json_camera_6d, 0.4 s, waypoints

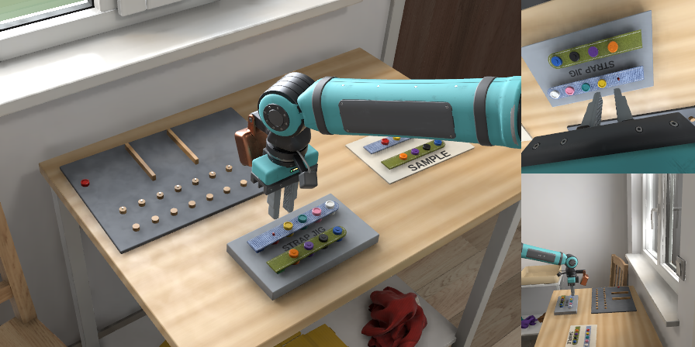R 37 62 1242, -5 77 64, -81 35 -48, 22. Base. Camera 923, 4 -77 -64
{"arm": {"position": [0.037, 0.062, 1.242], "rotation": [0.590, 0.541, -0.599, -0.806, 0.349, -0.479], "gripper": 0.022}, "base": [0.000, 0.000, 0.000]}

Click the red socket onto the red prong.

{"arm": {"position": [-0.125, 0.011, 1.271], "rotation": [0.279, 0.624, -0.729, -0.959, 0.148, -0.240], "gripper": 0.025}, "base": [0.000, 0.000, 0.000]}
